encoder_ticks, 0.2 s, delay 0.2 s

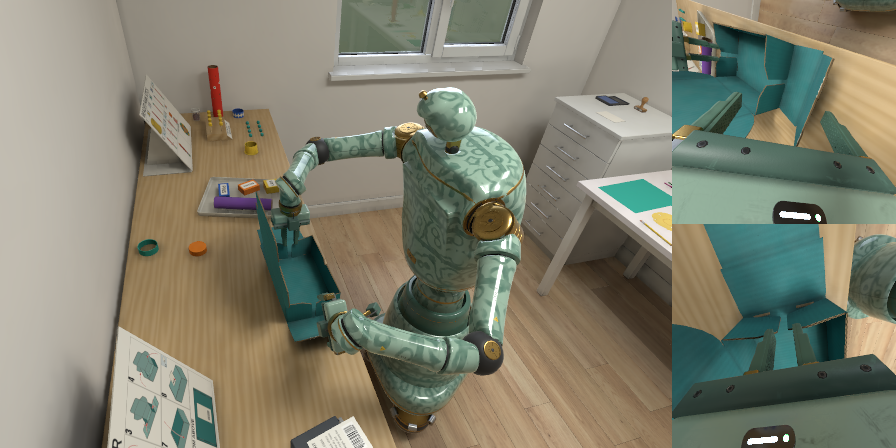R joints 87 28 -75 93 119 -122 15, 536 -122 82, 1 0 -100, -100 0 -1, 25. L joints 61 52 -40 90 137 -101 60, 533 233 113, 0 -72 -69, -2 69 -72, 110. Torso joints 242. Base. Camera 792 872 972, -30 -72 -62, -94 33 6
3041,2366,1198,3108,3398,661,2214,25,2737,2635,1599,3076,3610,904,2728,110,242,0,0,2048

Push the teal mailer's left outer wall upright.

3033,2368,1198,3108,3390,664,2209,26,2634,2592,1659,3025,3655,976,2593,110,242,0,0,2048
